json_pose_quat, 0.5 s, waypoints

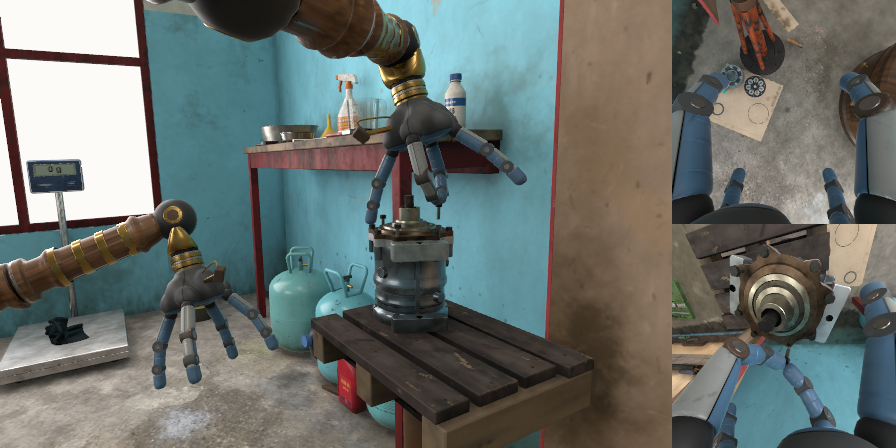R 896 36 736, 15 -24 -96, 81 59 -2, 3, tips 0 -11 163, 131 0 169, 0 12 164, -131 0 169. L 539 245 451, 13 -39 -91, -48 -83 28, 195, tips 0 110 179, 110 0 179, 0 -110 179, -110 0 179. Camera 393 -535 820, 46 88 -15, 88 -47 -3
{"right": {"position": [0.896, 0.036, 0.736], "rotation": [0.120, 0.448, 0.883, -0.074], "gripper": 0.003, "thumb": [0.000, -0.011, 0.163], "index": [0.131, 0.000, 0.169], "middle": [0.000, 0.012, 0.164], "ring": [-0.131, 0.000, 0.169]}, "left": {"position": [0.539, 0.245, 0.451], "rotation": [0.176, 0.951, -0.231, 0.109], "gripper": 0.195, "thumb": [0.000, 0.110, 0.179], "index": [0.110, 0.000, 0.179], "middle": [0.000, -0.110, 0.179], "ring": [-0.110, 0.000, 0.179]}}

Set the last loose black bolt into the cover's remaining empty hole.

{"right": {"position": [0.894, 0.033, 0.729], "rotation": [0.098, 0.450, 0.886, -0.056], "gripper": 0.000, "thumb": [0.000, -0.008, 0.161], "middle": [0.000, 0.006, 0.160]}, "left": {"rotation": [0.175, 0.951, -0.231, 0.109]}}
